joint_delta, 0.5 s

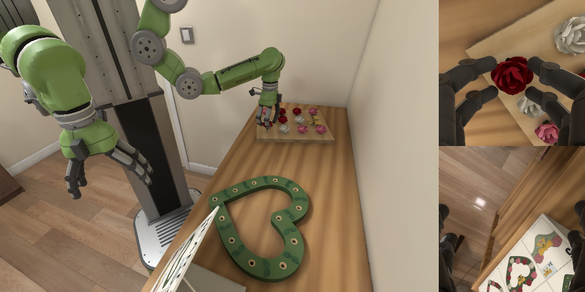R joints -16 -45 94 69 106 164 50, 387 -106 209, 0 0 -100, 31 95 0, 126, tips 18 -74 147, 18 74 147, -18 74 147, -18 -74 147. L joints 67 -35 61 79 49 -132 -86, 201 489 69, 0 0 -100, -39 92 0, 31, tips 19 23 146, 18 -23 145, -18 -23 145, -18 24 145. Torso joints 744. Base. Camera 789 -28 512, -73 34 -58, 48 87 -8

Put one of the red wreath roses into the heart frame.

R500501498501501499501500 L363536587422568407700484t500495498i500508498m500509497r500491497 B500500500
